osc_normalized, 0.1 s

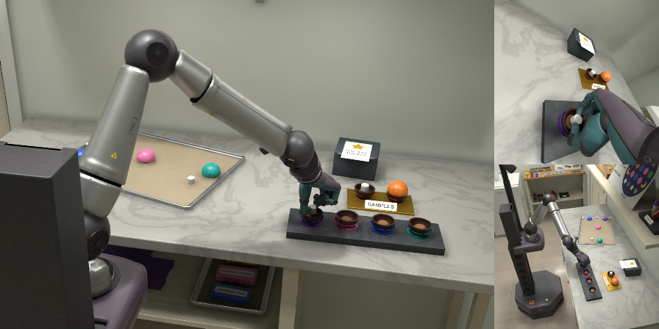R 431 -417 46, 0 0 -100, 84 -55 0, 7, tips 17 30 106, 18 61 108, 7 43 72, -10 41 64, -22 39 58. Base. Camera -783 -416 763, 89 12 -45, 15 -99 4

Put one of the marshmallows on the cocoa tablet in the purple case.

[0.000, 0.000, 0.000, 0.000, 0.000, 0.000, 0.87, 0.000, 0.000, 0.000, 0.000, 0.000, 0.000, 0.000, 0.000, 0.000, 0.000, 0.000, 0.000, 0.000, 0.000, 0.000, 0.000, 0.000, 0.000]
